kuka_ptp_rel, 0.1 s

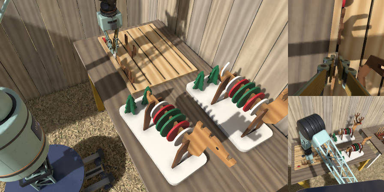R joints -27 44 112 0 23 -62, 667 328 77, 1 0 -100, 100 -2 1, 10. Torso joints 128. Base. Camera 336 -698 875, 31 57 -76, 89 -46 1

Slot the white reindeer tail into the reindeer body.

GRIP(0.1)
